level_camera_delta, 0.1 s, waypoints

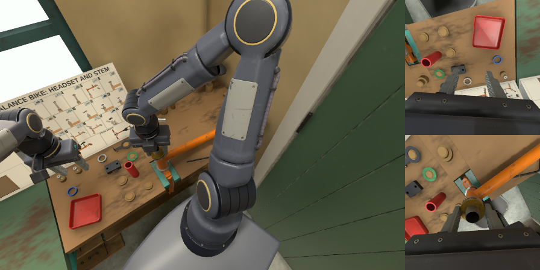R -153 578 314, 0 100 0, 100 0 8, 46. L -391 552 239, 0 100 0, -96 0 -29, 52. Base. Camera 1513, 0 84 55, 100 0 0

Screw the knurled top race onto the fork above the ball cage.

R500500500500500500490 L501500501500499500500 B500500500
